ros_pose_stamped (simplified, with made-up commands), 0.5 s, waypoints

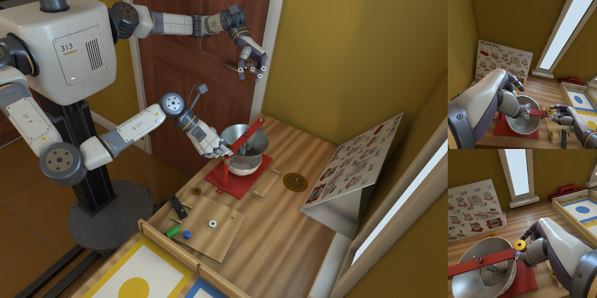R 628 102 1041, 35 61 -71, 86 -51 -2, 14, tips 15 27 124, 15 68 125, 7 44 66, -10 42 59, -21 41 54. L 588 271 1207, 26 -72 -65, -94 -34 -1, 19, tips 15 -23 125, 15 -71 125, 7 -43 74, -10 -40 66, -21 -39 60. Base. Camera 960 -500 1686, -36 63 -69, 83 55 8
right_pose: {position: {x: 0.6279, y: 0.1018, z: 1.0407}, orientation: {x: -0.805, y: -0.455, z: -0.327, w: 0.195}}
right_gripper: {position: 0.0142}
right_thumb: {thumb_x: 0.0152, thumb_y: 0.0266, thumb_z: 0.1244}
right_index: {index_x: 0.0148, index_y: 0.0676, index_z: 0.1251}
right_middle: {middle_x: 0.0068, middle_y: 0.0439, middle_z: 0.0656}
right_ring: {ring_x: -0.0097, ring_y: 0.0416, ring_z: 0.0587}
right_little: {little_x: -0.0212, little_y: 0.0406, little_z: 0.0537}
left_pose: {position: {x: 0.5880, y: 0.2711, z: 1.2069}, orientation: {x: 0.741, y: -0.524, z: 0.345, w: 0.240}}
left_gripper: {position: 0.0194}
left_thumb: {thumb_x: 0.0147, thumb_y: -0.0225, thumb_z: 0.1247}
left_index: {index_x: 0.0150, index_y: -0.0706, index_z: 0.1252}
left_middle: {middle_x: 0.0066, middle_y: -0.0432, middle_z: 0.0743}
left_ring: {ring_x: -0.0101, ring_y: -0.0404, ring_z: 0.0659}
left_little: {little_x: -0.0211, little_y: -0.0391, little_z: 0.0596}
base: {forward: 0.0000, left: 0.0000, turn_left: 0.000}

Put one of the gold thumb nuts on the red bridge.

right_pose: {position: {x: 0.6282, y: 0.1016, z: 1.0347}, orientation: {x: -0.805, y: -0.455, z: -0.327, w: 0.195}}
right_gripper: {position: 0.0000}
right_thumb: {thumb_x: 0.0148, thumb_y: 0.0319, thumb_z: 0.1233}
right_index: {index_x: 0.0154, index_y: 0.0627, index_z: 0.1241}
right_middle: {middle_x: 0.0068, middle_y: 0.0450, middle_z: 0.0649}
right_ring: {ring_x: -0.0098, ring_y: 0.0415, ring_z: 0.0584}
right_little: {little_x: -0.0208, little_y: 0.0406, little_z: 0.0540}
left_pose: {position: {x: 0.5876, y: 0.2709, z: 1.2066}, orientation: {x: 0.741, y: -0.524, z: 0.345, w: 0.240}}
left_gripper: {position: 0.0187}
left_thumb: {thumb_x: 0.0148, thumb_y: -0.0226, thumb_z: 0.1247}
left_index: {index_x: 0.0149, index_y: -0.0700, index_z: 0.1251}
left_middle: {middle_x: 0.0065, middle_y: -0.0434, middle_z: 0.0740}
left_ring: {ring_x: -0.0101, ring_y: -0.0404, ring_z: 0.0653}
left_little: {little_x: -0.0215, little_y: -0.0392, little_z: 0.0591}
